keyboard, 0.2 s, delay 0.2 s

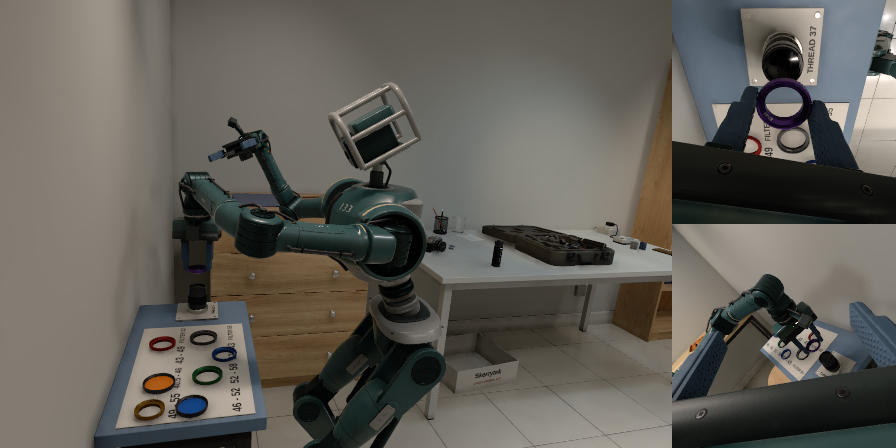R -320 123 1373, -25 14 -96, -88 39 29, 110. L -327 391 1091, 1 100 -1, 100 -1 3, 46. Base. Camera 524, 2 23 97, 100 -7 0

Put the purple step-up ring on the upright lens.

L> a1 f3 w1 q3 x2
